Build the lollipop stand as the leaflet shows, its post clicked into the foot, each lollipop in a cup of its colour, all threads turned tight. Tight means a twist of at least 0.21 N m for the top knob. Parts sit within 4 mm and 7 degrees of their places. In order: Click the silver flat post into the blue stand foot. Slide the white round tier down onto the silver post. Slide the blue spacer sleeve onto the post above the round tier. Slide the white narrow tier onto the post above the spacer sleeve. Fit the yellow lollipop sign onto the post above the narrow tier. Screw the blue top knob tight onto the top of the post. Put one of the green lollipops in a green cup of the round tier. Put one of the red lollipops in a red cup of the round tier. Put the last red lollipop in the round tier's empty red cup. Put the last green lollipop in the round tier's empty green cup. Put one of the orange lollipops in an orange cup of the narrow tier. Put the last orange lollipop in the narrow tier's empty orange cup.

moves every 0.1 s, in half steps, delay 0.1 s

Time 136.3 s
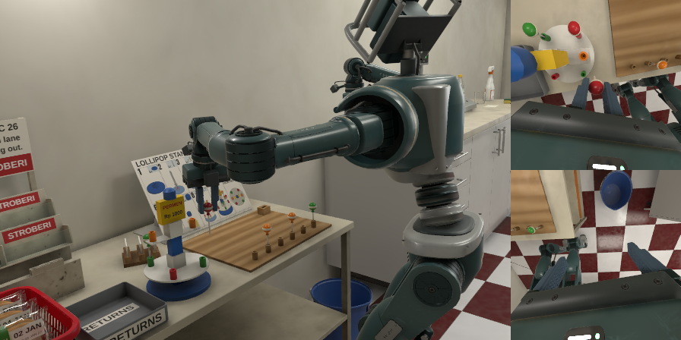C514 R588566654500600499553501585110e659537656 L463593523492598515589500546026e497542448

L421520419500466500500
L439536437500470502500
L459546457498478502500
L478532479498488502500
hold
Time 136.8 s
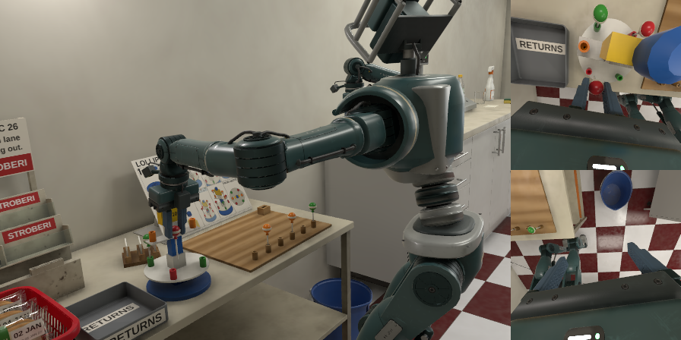C514 R588566654500600499553501585110e659537656 L446601505489599512574500567026e501543442

L500502500500500500500
L502500500
L500502500
L490510497
L485518494502500500500
L488526497
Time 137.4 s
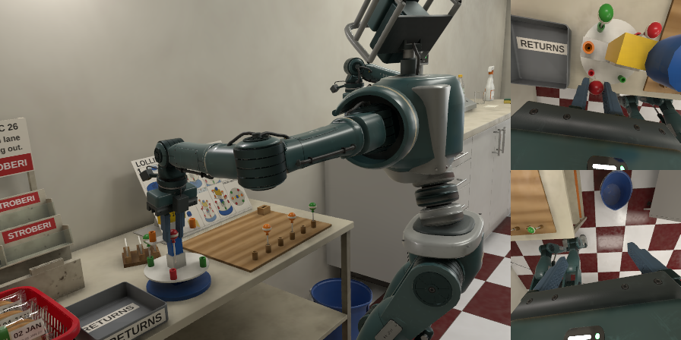C514 R588566654500600499553501585110e659537656 L444603504488599512574500568026e501544442

L494528499
L498528500
L500528500
L500522500
L500516498
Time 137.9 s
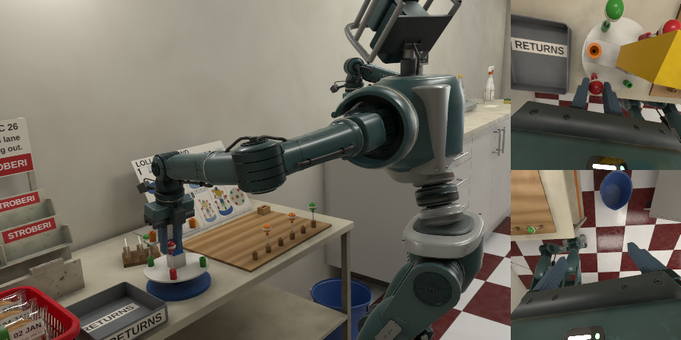C514 R588566654500600499553501585110e659537656 L443610504488598513574500568026e501546443

hold
L500502500
hold
hold
L500502500500500498515
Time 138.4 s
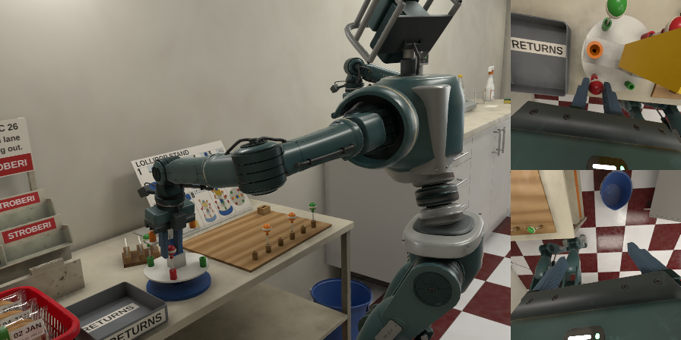C514 R588566654500600499553501585110e659537656 L443612504488598513574500568025e501546443

hold
hold
hold
hold
hold
